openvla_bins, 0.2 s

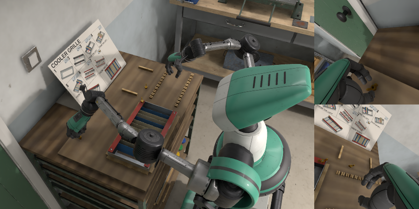R 80 -146 1309, 0 66 75, -72 -52 46, 22, tips 15 28 125, 24 65 125, 6 65 125, -10 40 66, -22 39 60. L -351 127 1243, -1 66 75, 84 -40 36, 22, tips 15 -29 124, 24 -65 125, 6 -65 125, -10 -41 66, -21 -39 60. Base. Camera 1080, 1 -66 -75

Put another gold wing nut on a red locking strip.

128 128 128 128 128 128 58 128 128 128 128 128 128 128 128 128 128 128 128 128 128 128 127 132 130 126 129 129 58 128 128 128 128 128 128 128 128 128 128 128 128 128 128 128 128 128 128
